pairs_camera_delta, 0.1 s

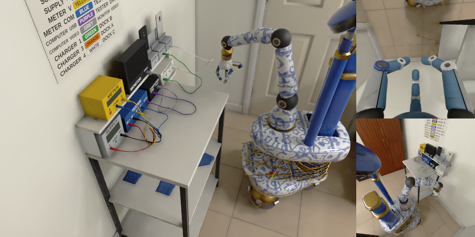R 289 -247 1799, 3 73 68, -83 40 -39, 29, tips 0 -22 146, 20 12 146, -19 11 146. Base. Camera 1749, -4 -74 -67

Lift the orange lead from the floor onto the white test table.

position x=+1 y=+16 z=+14 grip=+1 thumb thumb_x=+0 thumb_y=+0 thumb_z=+0 middle middle_x=+0 middle_y=+0 middle_z=+0 | base forward=+0 left=+0 turn_left=+0.0
